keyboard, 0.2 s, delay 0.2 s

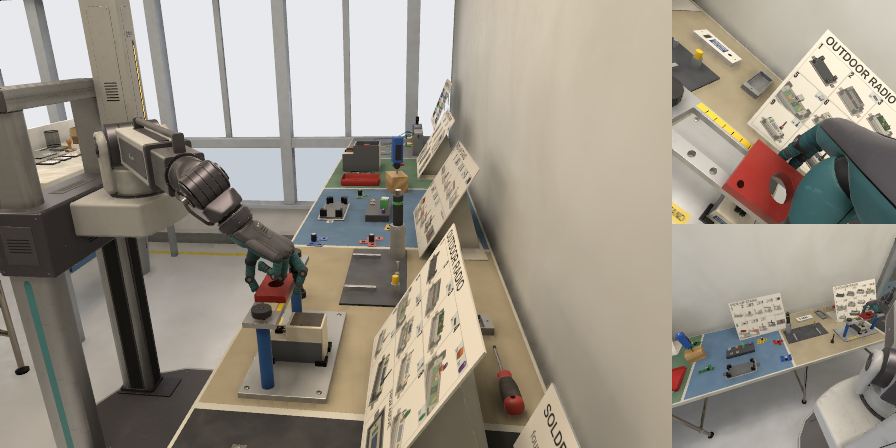R -125 424 848, 0 100 1, 99 1 -11, 67, tips 15 6 122, 24 88 123, 6 88 123, -7 29 68, -17 31 59. Base. Camera 587, -1 34 94, 100 3 0

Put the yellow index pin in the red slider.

> r3 z3 thumb 0 -1 0 index 0 2 0 middle 0 1 0 ring 0 0 1 little 0 0 3
